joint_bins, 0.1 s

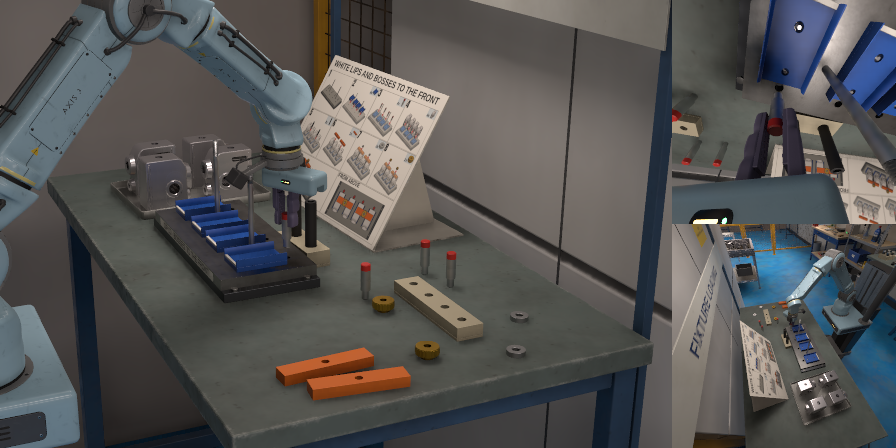R joints -14 37 4 94 -18 58 -27, 583 157 104, 0 0 -100, -50 87 0, 15. Torso joints 522. Base. Camera -53 -1456 707, 39 86 -33, 91 -41 0

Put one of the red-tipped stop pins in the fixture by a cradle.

125 130 124 129 132 124 127 0 128 128 128 128
